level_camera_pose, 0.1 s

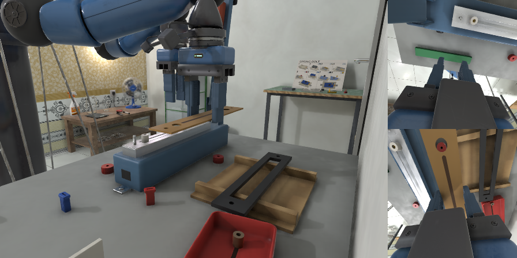R 22 94 469, 0 100 0, 83 0 -56, 45. L -49 87 674, 0 100 0, -57 0 -82, 36. Base. Camera 224, 0 25 97, 100 -1 0
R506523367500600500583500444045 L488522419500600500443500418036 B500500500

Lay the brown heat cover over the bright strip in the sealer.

R496524376500600500583500444037 L488522419500600501443501418036
